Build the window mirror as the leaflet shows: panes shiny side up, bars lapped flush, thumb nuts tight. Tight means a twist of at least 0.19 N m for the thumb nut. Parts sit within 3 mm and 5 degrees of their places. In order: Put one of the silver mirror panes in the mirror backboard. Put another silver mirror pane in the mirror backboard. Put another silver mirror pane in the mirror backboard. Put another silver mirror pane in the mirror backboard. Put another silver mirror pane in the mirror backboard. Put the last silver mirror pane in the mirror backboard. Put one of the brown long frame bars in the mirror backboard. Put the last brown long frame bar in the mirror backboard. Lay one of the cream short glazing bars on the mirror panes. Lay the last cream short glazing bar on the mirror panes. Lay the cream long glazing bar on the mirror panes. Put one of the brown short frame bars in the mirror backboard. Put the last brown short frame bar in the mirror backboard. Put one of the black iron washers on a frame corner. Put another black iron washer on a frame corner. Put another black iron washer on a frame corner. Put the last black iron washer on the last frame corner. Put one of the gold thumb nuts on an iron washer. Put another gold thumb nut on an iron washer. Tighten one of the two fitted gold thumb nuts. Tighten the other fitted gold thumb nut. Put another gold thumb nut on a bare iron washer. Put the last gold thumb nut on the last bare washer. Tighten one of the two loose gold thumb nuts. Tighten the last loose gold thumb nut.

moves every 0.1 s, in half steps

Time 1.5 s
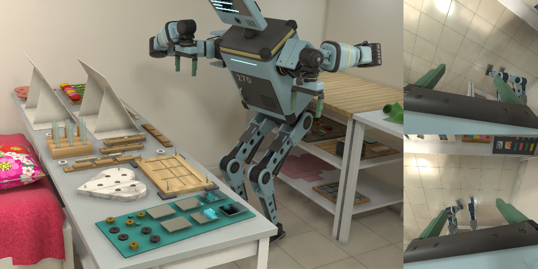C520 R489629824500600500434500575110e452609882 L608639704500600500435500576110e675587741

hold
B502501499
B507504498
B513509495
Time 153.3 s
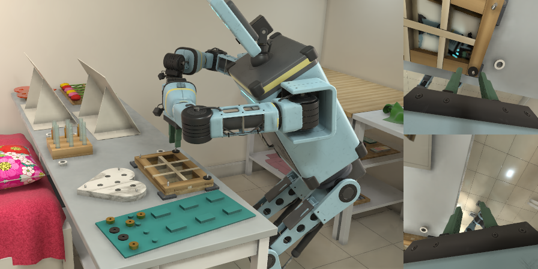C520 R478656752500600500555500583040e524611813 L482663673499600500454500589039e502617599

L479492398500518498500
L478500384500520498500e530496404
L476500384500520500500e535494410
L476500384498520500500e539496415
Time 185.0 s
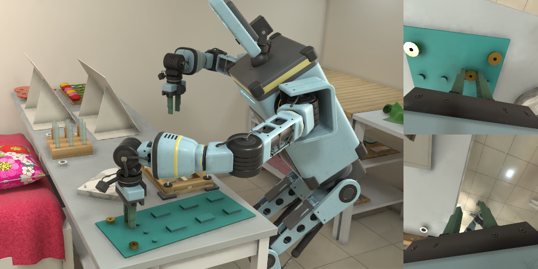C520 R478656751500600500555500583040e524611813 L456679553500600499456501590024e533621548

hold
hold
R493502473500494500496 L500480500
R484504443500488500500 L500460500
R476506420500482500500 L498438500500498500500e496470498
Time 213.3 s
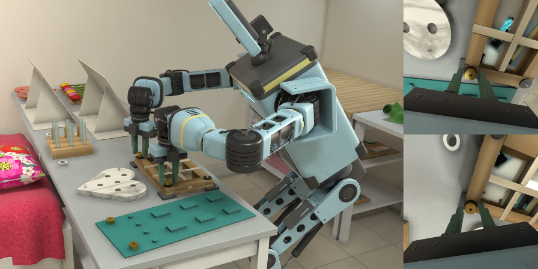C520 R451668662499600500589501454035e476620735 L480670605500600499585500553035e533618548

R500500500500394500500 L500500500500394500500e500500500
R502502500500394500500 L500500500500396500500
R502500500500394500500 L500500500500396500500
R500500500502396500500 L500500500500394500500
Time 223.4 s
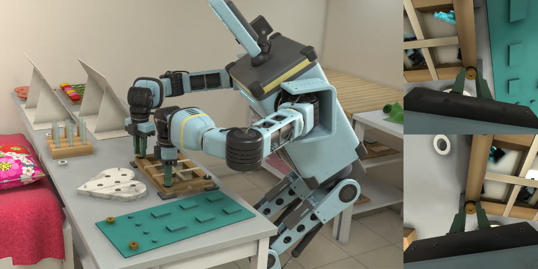C520 R451669662499600500572501431023e476622735 L480670604500600500512500401023e533617548

R500500500500524500500
R500500500500520500500
R500500500500520500500
R500500500500496500500
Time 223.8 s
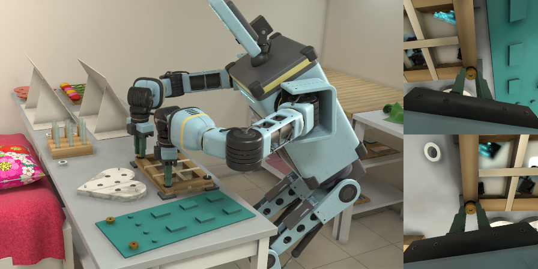C520 R451669662499600500560501420023e476622735 L480670604500600500512500401023e533617548

hold
hold
hold
hold
R500500500500522500500
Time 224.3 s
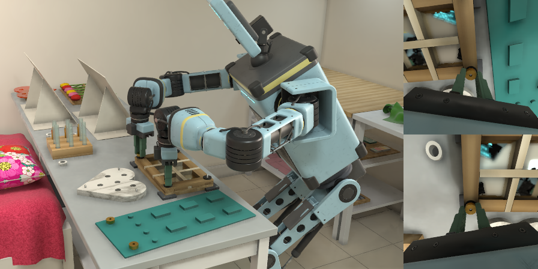C520 R451669662499600500564501423023e476622735 L480670604500600500512500401023e533617548

R500500500500542500500
R500500500500532500500
hold
hold
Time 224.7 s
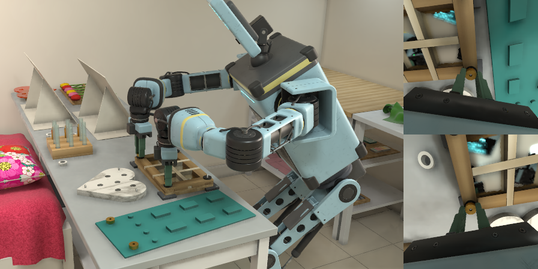C520 R451669662499600500548501412023e476622735 L480670604500600500512500401023e533617548

R500500500500502500515 L500500500500500500514
R500500500500502500512 L500500500500500500512
hold
hold
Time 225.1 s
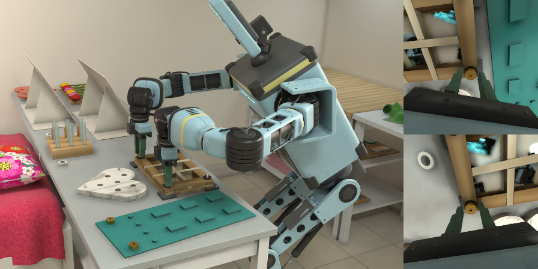C520 R451669662499600500547501412035e476622735 L480670604500600500512500401035e533617548

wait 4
L500502500
hold
hold
hold
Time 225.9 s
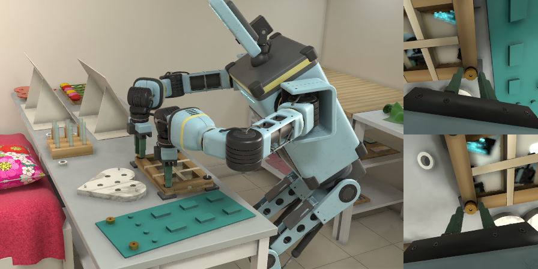C520 R451669662499600500547501412035e476622735 L480670604500600500512500401035e533617548

R503474514 L500486500500496500500
R510450533500502500500 L500472500500490500500
R519458566500506500500 L500466498500476500500
R528480598500510500500 L499470492500460500500
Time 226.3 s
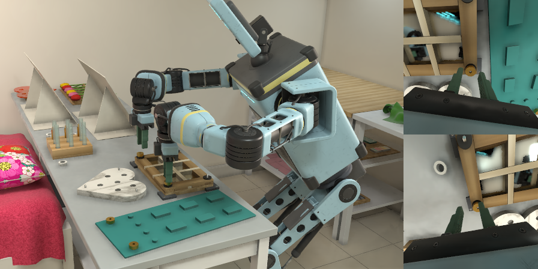C520 R453661670499600500545501411035e476620743 L480665604500600500522500402035e533615548

R532492613500510498500 L493478475500446500500
R534492615500510498500 L491486455500438500500
R534492613500510498500 L488494443500436500500e522492484
R534492615502510498500 L488498441500434500500e522492484
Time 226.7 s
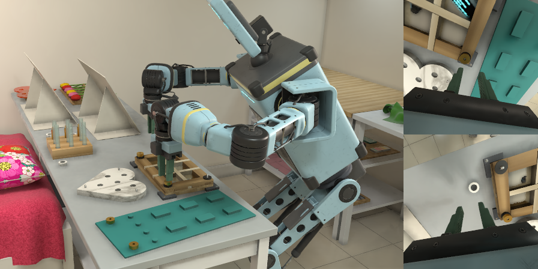C520 R461659694499600499538500408035e482620768 L478662596500600500562500422035e536614545

R534494615502512498500 L488500441500434500500e524496483
R532492615500512500500 L488500439500436500500
R534492615500510498500 L488500439500436500500
R534492615502510498500 L488500441500434500500
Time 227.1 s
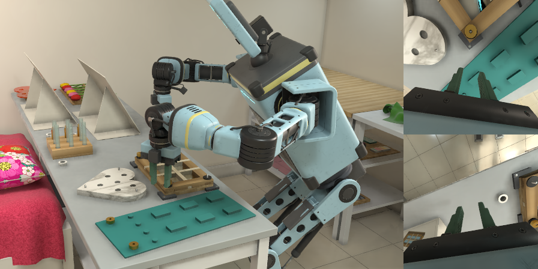C520 R468658720499600499530500405035e496619791 L475662582500600500592500462035e541613542

R532492613502510498500 L488500441500436500500
R531494607500510498500 L488500441500436500500
R528494594500508498500 L488500441500434500500
R522494576502506500500 L488500441500436500500e510496495
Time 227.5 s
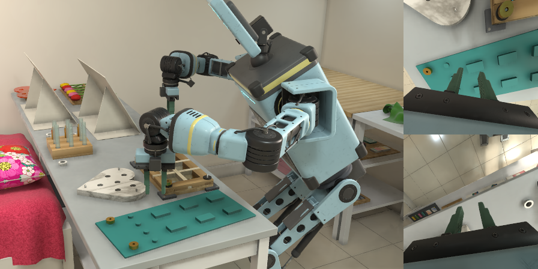C520 R475656743500600499523499403035e515615808 L472662569500600500599500512035e544614541

R516496553502504500500 L486502443500436500500e504494498
R510498535500504500500 L486500445500434500500e504492498
R504500518 L488500447500434500500
L490500447498436500500
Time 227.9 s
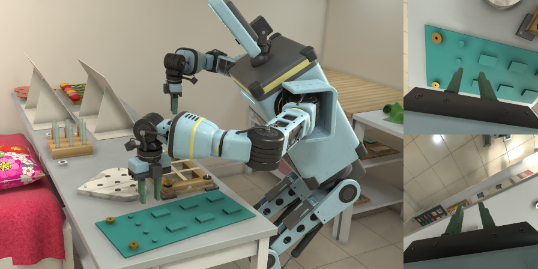C520 R478656752499600500520500402035e524613813 L469662557500600501581500558035e544613540

L489500449498436500500
L489500449500436500500
L489500449500436500500
L490502447500434500500
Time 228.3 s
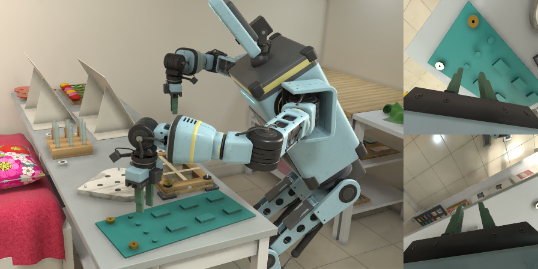C520 R478656752500600500520500402035e524613813 L467662545500600500543500590035e543613541

L489500449500434500500
L489500449500436500500e487492507
L489500449500436500500
R500500500 L489500449498438500500
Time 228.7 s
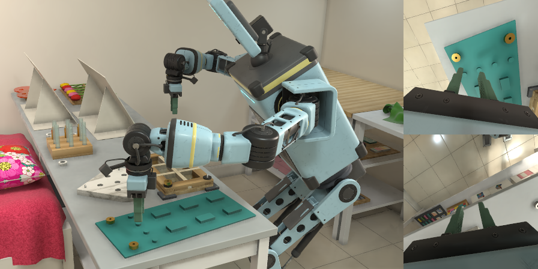C520 R478656751500600500520500402035e524612813 L464662534500600501494499600035e541612542

L489502455498444500500
L492500463500454500500
L495498472500466500500
L496498480500478500500
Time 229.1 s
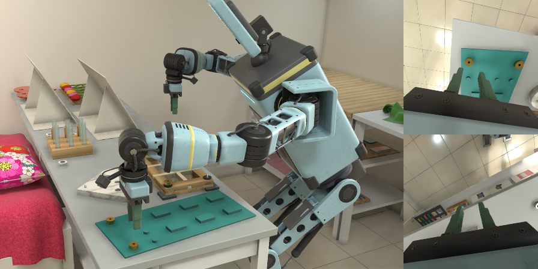C520 R478656751500600500520500402035e524612813 L462662526501600501462500592035e537612545

L497500490498488500500
hold
hold
hold
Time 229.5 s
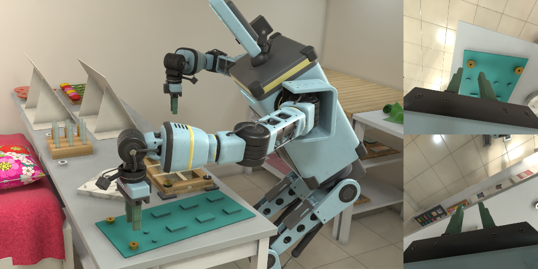C520 R478656751500600500520500402035e524612813 L462662524500600500454501589035e536612545

L500532500500504502500
L500562500500506502500
L500568498
L498554500500502500500
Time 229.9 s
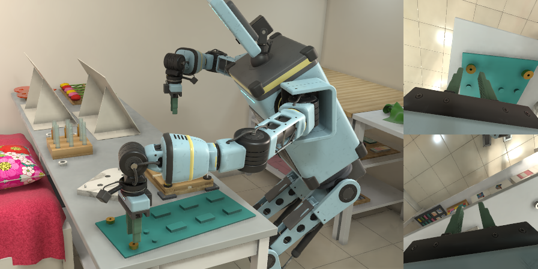C520 R478656751500600500520500402035e524612813 L462672524500600500457500590035e536617545

L500538502
L500526500e496502500
L500514498e500498500
hold
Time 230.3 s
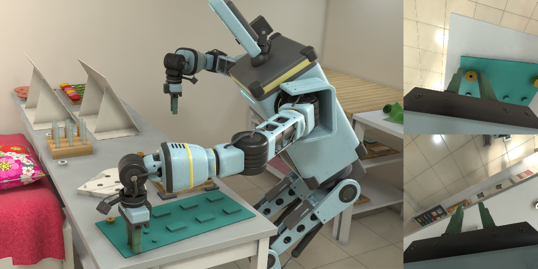C520 R478656751500600500520500402035e524613813 L462679524500600500457500590035e536619546

hold
L500500500500500500465
hold
hold
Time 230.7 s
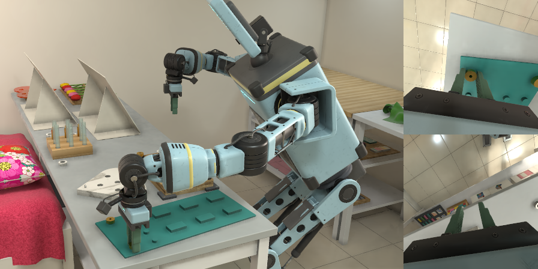C520 R478656751500600500520500402035e524613813 L462679524500600500457500590025e536619546

hold
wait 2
L500482500
L500462500
L500442500
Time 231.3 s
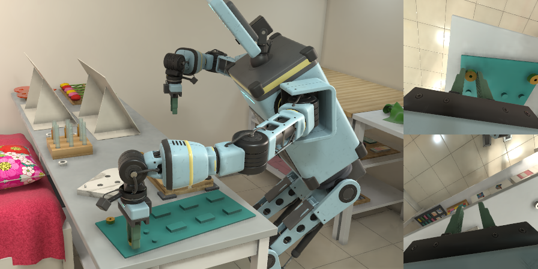C520 R478656751500600500520500402035e524613813 L462675524500600500457500590024e536617545

L501434508
L504440538500498500500
L508458572500496500500
L512478597e523496486
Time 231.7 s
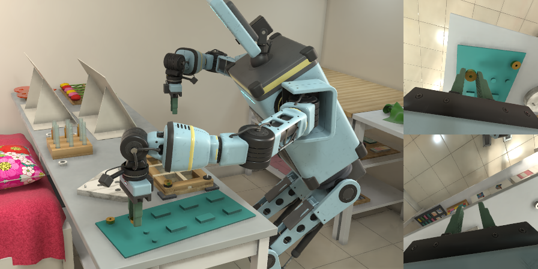C520 R478656751500600500520500402035e524613813 L463662532499600499456500590024e539613543

L514494611502496498500e515498490
L512502615502496498500e504502498
L512502617502496500500e496508502
L512500617502496500500e489506507
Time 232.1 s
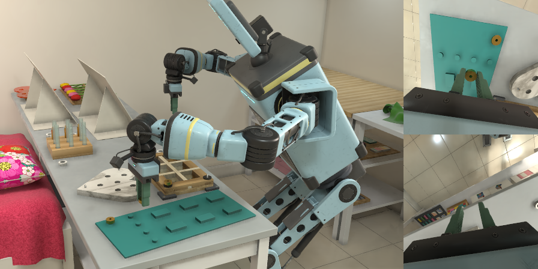C520 R478655751500600500520500402035e524612813 L466661557500600499453500589024e541613542

L514502617e479506512
L513502619502498500500e472500517
L512500617502496500500
L512500617502496500500
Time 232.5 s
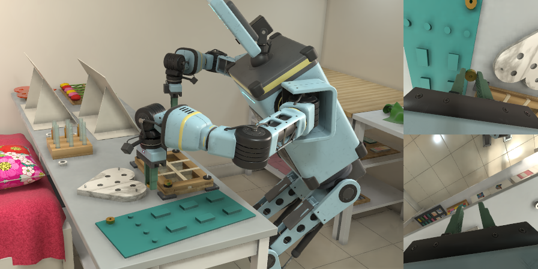C520 R478656751500600500520500402035e524612813 L468662580500600500452500588024e536614545

L512500617500496500500
L512500615500496500500
L512500615e448498546
L512500615502498498500
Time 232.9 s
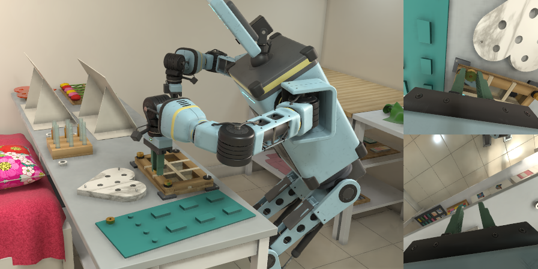C520 R478656751500600500520500402035e524612813 L472662609500600499449500586024e526615554

L512498615502496498500
L514500615500496500500
L512500615500496500500
L512500615e452496575
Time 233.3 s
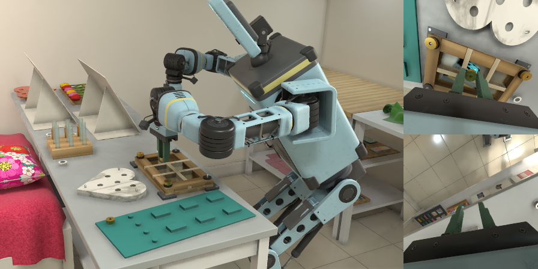C520 R478656751500600500520500402035e524613813 L475661631500600499447501585024e514616569

L512500615502498500500
L512500615502496502500
L514502615
L512502609500496500500
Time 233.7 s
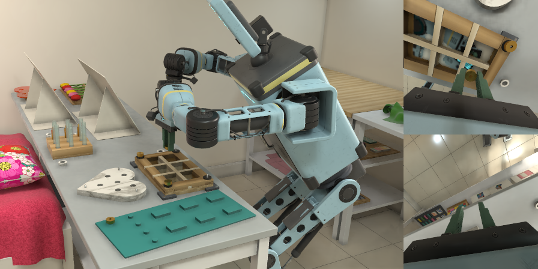C520 R478656751500600500520500402035e524612813 L478662660500600500444500583024e505616588

L510506597
L507520568e488504558
L504530534
L501520512
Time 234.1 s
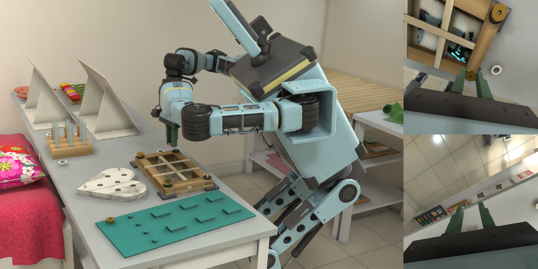C520 R478656752500600500520500402035e524613813 L480666675500600499443501582024e502617602

hold
L500502500
hold
hold
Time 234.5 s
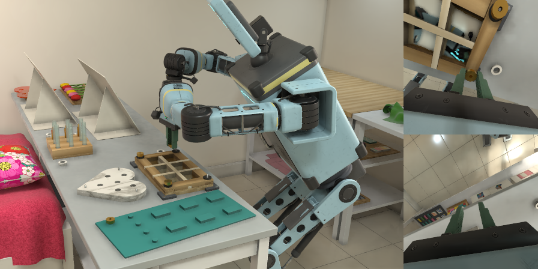C520 R478656751500600500520500402035e524612813 L480667676500600500443500582024e502618602

hold
L502498502
L506500503
L509500505
L509502505
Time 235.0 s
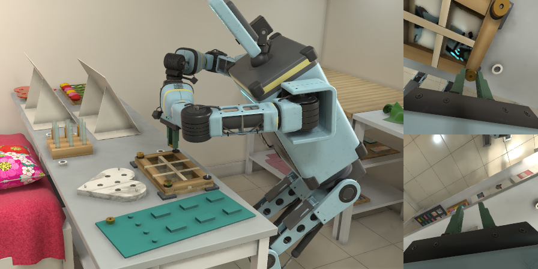C520 R478656751500600500520500402035e524612813 L481667676500600500443500582024e502618602

L509502505
L511502505
L509502505
L507502505
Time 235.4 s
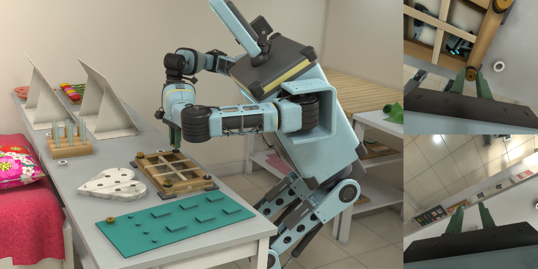C520 R478656751500600500520500402035e524612813 L483667677500600500443500582024e502618603

L506504503
L502508502
L500510500
L500510500
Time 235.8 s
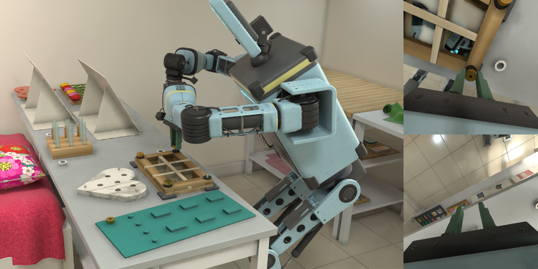C520 R478656751500600500520500402035e524612813 L484669678500600500443500582024e502619603

L500510498
L500510498
L500508500
L500504500498500500500
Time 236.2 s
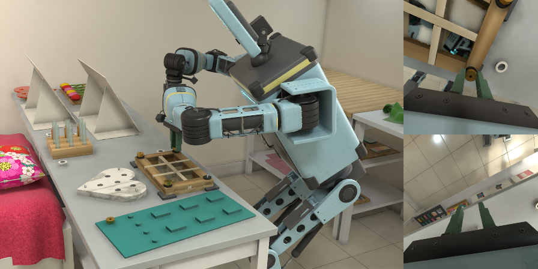C520 R478656751500600500520500402035e524612813 L484670678500600500443500582024e502620603

L500500500500500500500
hold
hold
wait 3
L500500500500500500514
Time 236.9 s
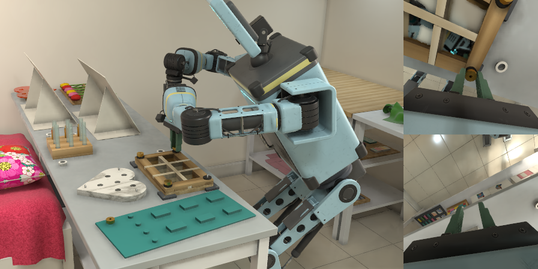C520 R478656751500600500520500402035e524612813 L484670678500600500444500583024e502620603

L500500500498500500511
hold
hold
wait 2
L500482500
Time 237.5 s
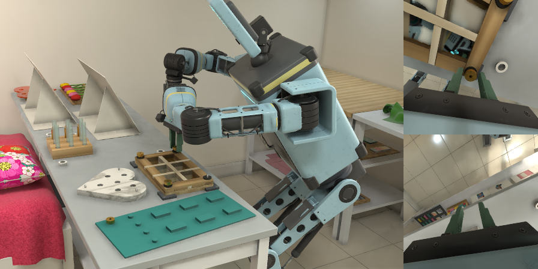C520 R478656751500600500520500402035e524612813 L484670678500600499444501583035e502620603

L500466496
L494462479
L483466454500502500500
L474478422500504500500
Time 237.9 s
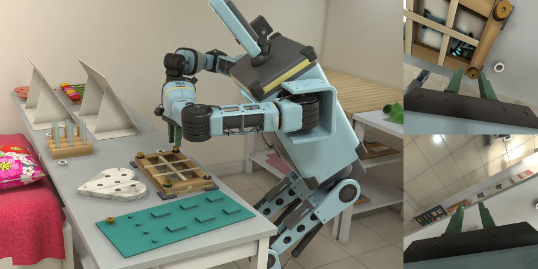C520 R478656752500600500520500402035e524612813 L482663673500600499444501583035e502616599

L467494401500504500500
L464500391e527496413
L462500391500504500500e530494418
L462500391e531496428
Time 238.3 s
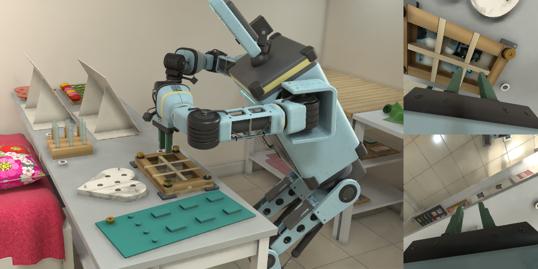C520 R478656751500600500520500402035e524613813 L474662650500600499446500584035e507615581

L462500391500504500500e533500434
L464500389500504500500e536500438
L464502389e534496444
L462500391498502500500e533496452
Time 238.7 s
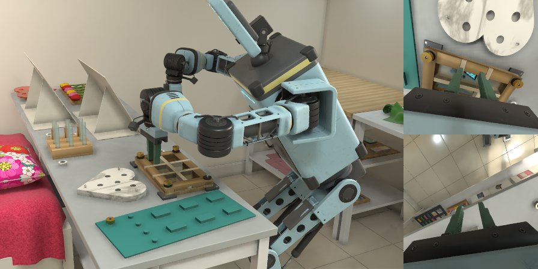C520 R478656751500600500520500402035e524613813 L467662628500600500448500586035e515615567

L462500391498504500500e532496458
L464500391500504500500e526494465
L464500391500504500500e523496471
L464500391e518494478
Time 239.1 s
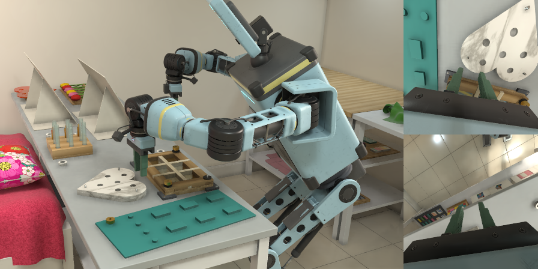C520 R478656751500600500520500402035e524612813 L457662601500600500451500587035e521614559

L464500391498502500500
L462500391498504500500
L463500393
L465500397500504500500
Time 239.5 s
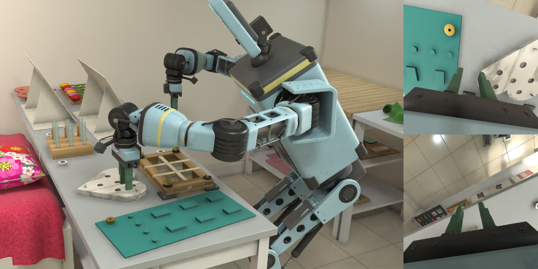C520 R478656751500600500520500402035e524613813 L449662577501600500453501588035e523613557

L468500405
L472500423498502502500
L478500440498502502500
L484498459
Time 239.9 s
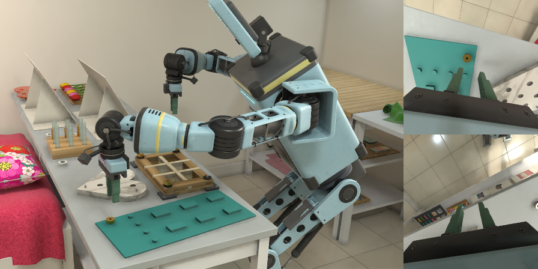C520 R478656751500600500520500402035e524613813 L443662560500600500455500589035e520612560

L489500473
L495500486
hold
hold
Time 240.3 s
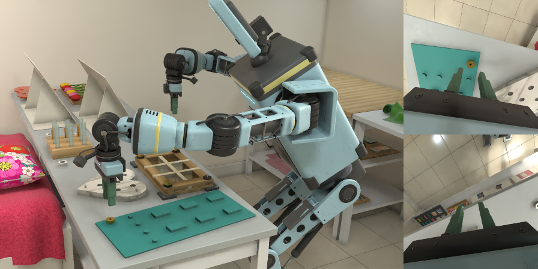C520 R478656751500600500520500402035e524613813 L441662555500600500455500589035e518612562

hold
L500524500500502500500
L500548500e502516500
L500556500500502500500
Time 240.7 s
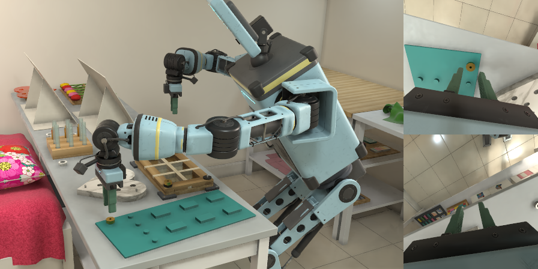C520 R478656751500600500520500402035e524612813 L442667555500600499456501590035e518614562

L500548500
L500542502
L498532502
L500524500
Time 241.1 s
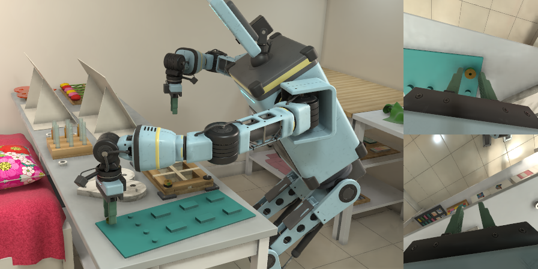C520 R478656751500600500520500402035e524612813 L441677556500600500457500590035e518618563

L500516500
L500508500
L500504500
hold
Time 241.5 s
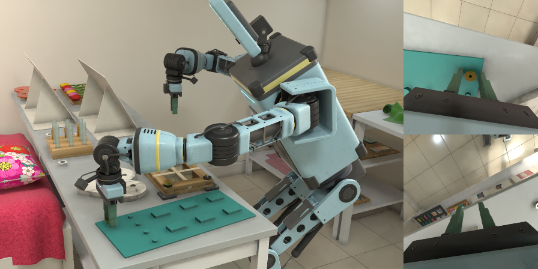C520 R478656751500600500520500402035e524612813 L441679556500600500457500590035e518619563

L500500500500500500465
hold
hold
hold
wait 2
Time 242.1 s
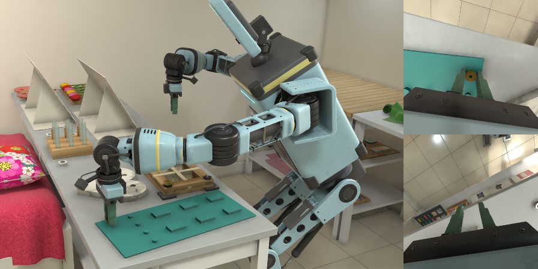C520 R478656751500600500520500402035e524612813 L441679556500600500457500590024e518619563

R501502486500482500504 L500482500
R503502470500462500500 L500460500
R504504457500448500500 L500440500
R505504453500438500497 L504430504
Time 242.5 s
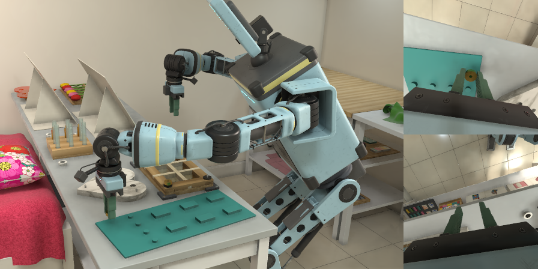C520 R478656746500600500544500410039e519614810 L441671556500600499457500590024e519616562

R505504455500440500500 L522442520500498500500
R504504457500446500500 L542462540500496500500e537486454
R504504457500446500500 L558480552500494498500e549494451
R503504455500442500500 L571490565502494498500e551500452
